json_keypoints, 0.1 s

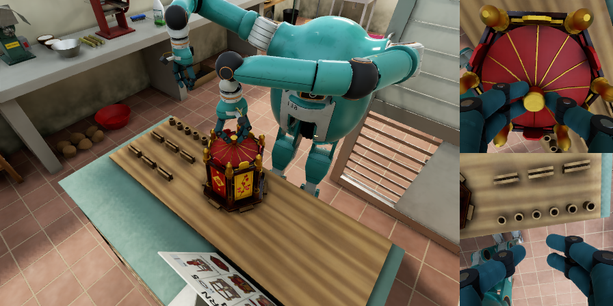R 309 -416 289, 0 0 -100, -26 -96 0, 22, tips 0 -20 145, 12 18 146, -12 19 146. L 450 -125 254, -2 2 -100, 77 -64 -3, 16, tips 0 17 145, 12 -16 146, -12 -17 147. Base. Camera 960 189 776, -60 -39 -70, -52 85 -2
{"right": {"points": [308.7, -415.6, 408.6, 314.2, -395.6, 288.6, 303.3, -435.9, 288.7], "thumb": [0.0, -20.2, 145.3], "index": [11.5, 18.5, 146.3], "middle": [-11.5, 18.8, 146.2]}, "left": {"points": [452.5, -127.1, 374.3, 463.5, -137.0, 253.8, 435.8, -113.7, 254.8], "thumb": [0.0, 16.9, 145.2], "index": [11.5, -16.1, 146.0], "middle": [-11.5, -16.7, 146.7]}, "base": [0.0, 0.0, 0.000]}

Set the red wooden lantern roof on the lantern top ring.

{"right": {"points": [308.7, -415.6, 408.9, 314.3, -395.5, 288.9, 303.3, -436.0, 288.9], "thumb": [0.0, -20.3, 145.3], "index": [11.5, 18.6, 146.2], "middle": [-11.5, 18.4, 146.2]}, "left": {"points": [452.3, -126.7, 391.0, 465.3, -138.2, 270.4, 433.6, -111.5, 271.6], "thumb": [0.0, 20.4, 145.2], "index": [11.5, -19.6, 146.1], "middle": [-11.5, -20.2, 146.7]}, "base": [0.1, 0.0, 0.000]}
